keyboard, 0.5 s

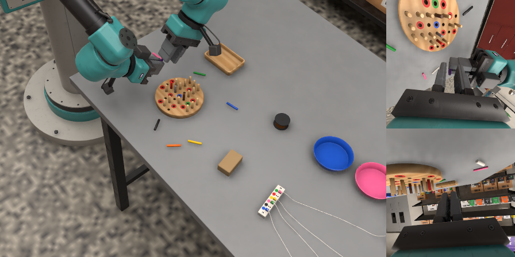R -48 918 836, 67 58 46, -57 0 82, 5. L -13 886 846, -47 82 -32, -68 -57 -46, 20. Camera 990, 4 82 57, 100 -5 0

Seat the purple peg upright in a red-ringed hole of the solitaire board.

R> x5 L> a1 f2 s1 x20
